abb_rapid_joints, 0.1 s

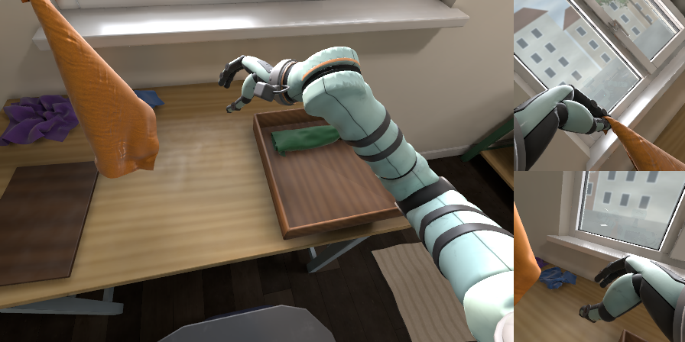R joints 55 36 -22 121 63 -84 87, 557 -41 205, 18 63 -76, 95 8 29, 43, tips 13 11 105, 18 67 105, 3 67 106. L joints 113 92 -68 129 75 -59 86, 542 170 382, 53 -24 -82, -79 21 -57, 0, tips 13 -35 105, 20 -42 105, 4 -38 105. Torso joints 154. Base. Camera 201 -17 490, 53 -14 -84, -18 -98 5
T_ROB_R: MoveAbsJ [54.9,36.4,-21.5,121.2,62.7,-83.8,87.5], vmax, fine, tool0;
T_ROB_R: g_MoveTo 43.4;
T_ROB_R: Set_thumb [12.7,11.3,104.7];
T_ROB_R: Set_index [17.7,67.3,105.2];
T_ROB_R: Set_middle [3.2,67.4,105.6];
T_ROB_L: MoveAbsJ [112.8,92.4,-68.5,128.8,75.0,-59.1,85.6], vmax, fine, tool0;
T_ROB_L: g_MoveTo 0.0;
T_ROB_L: Set_thumb [12.8,-35.2,105.2];
T_ROB_L: Set_index [19.7,-41.7,105.4];
T_ROB_L: Set_middle [4.3,-38.1,104.8];
Set_torso [153.6];
Set_base [0.0,0.0,0.0];

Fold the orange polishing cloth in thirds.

T_ROB_R: MoveAbsJ [55.0,36.6,-21.7,121.3,62.7,-83.6,87.6], vmax, fine, tool0;
T_ROB_R: g_MoveTo 43.6;
T_ROB_R: Set_thumb [12.9,11.5,104.7];
T_ROB_R: Set_index [17.7,67.5,105.3];
T_ROB_R: Set_middle [3.2,66.6,105.5];
T_ROB_L: MoveAbsJ [112.8,92.5,-68.5,128.9,75.0,-59.1,85.6], vmax, fine, tool0;
T_ROB_L: g_MoveTo 0.4;
T_ROB_L: Set_thumb [14.1,-50.7,99.3];
T_ROB_L: Set_index [17.0,-32.3,101.7];
T_ROB_L: Set_middle [4.3,-34.0,102.5];
